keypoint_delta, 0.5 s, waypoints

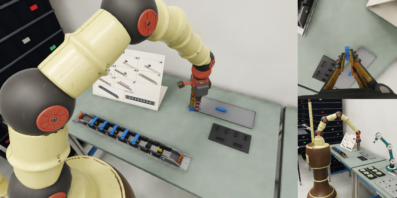R 172 724 571, 1 100 0, -14 0 99, 15. Base. Camera 824, -6 75 66, 100 8 0

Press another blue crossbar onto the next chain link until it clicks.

R357492409512499515484499484
